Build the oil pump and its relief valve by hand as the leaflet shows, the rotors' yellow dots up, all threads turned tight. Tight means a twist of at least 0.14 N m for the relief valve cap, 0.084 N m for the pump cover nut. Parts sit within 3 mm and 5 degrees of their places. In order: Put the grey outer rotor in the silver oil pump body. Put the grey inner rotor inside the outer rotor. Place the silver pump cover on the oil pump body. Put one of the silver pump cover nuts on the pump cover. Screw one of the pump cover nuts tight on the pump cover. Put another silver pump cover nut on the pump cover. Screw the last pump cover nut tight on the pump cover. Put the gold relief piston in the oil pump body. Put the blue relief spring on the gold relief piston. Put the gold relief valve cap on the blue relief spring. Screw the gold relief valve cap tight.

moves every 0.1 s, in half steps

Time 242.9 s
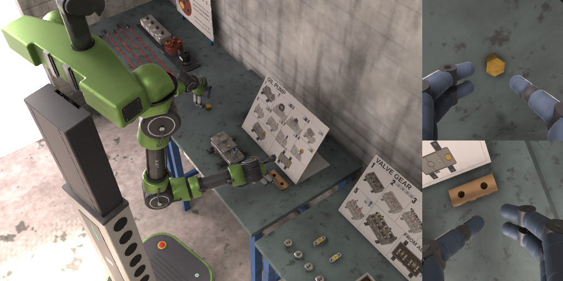C548 R528883542542588521531508405018t500482645i512517647m488517646e426833492 L461901677511599511555485582039t500528645i512472647m488472647e383828594

L520554520471498528500
L511552512482500518500
L503546503489500509500
L500536500
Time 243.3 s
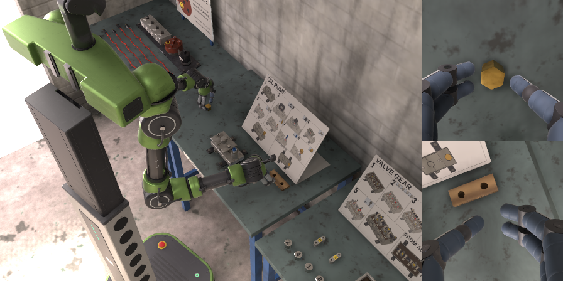C548 R528883542542588522531508405018t500482645i512517647m488517646e426833492 L463909678500600500555500583039t500528645i512472647m488472647e396820606

L497524497
hold
hold
hold
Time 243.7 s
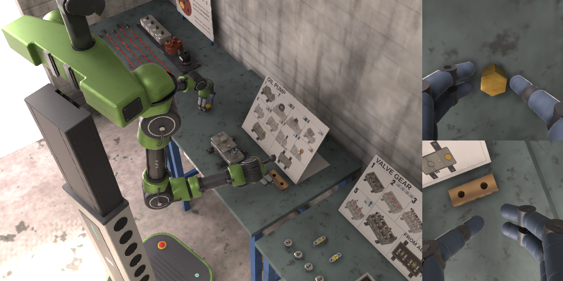C548 R528883542542588522531508405018t500482645i512517647m488517646e426833492 L463912678500600500555500583039t500528645i512472647m488472647e398818608

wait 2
L500498500500502500500t500495500i500505500m500505500
hold
L500498503i500505500m500505500
Lt500495500i500505500m500505500
